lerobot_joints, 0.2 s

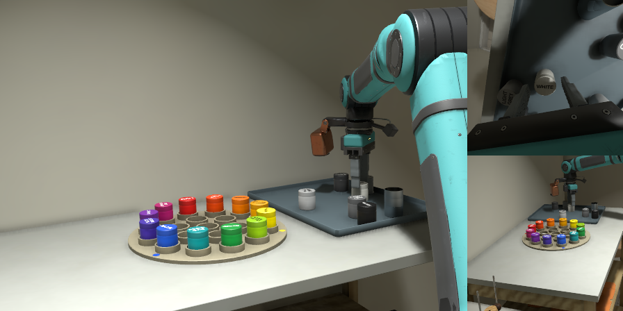R joints 25 23 81 0 76 -61, 803 -349 57, 0 0 -100, -59 81 0, 60. Camera -281 459 362, 91 -39 -17, -40 -92 -5
{"j1.pos": 25.2, "j2.pos": 22.9, "j3.pos": 80.7, "j4.pos": -0.1, "j5.pos": 76.3, "j6.pos": -61.2, "grip.pos": 54}

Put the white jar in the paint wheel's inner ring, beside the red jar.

{"j1.pos": 25.1, "j2.pos": 23.2, "j3.pos": 82.2, "j4.pos": 0.0, "j5.pos": 74.4, "j6.pos": -61.1, "grip.pos": 54}
